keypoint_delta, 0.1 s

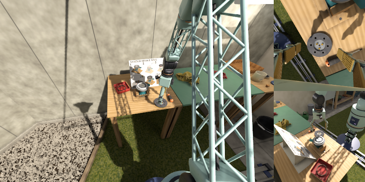R 227 696 689, -1 100 -1, 41 1 91, 144. Base. Camera 778, 0 67 74, 100 0 0

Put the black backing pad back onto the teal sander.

R498526499502501502502499502 B500500500
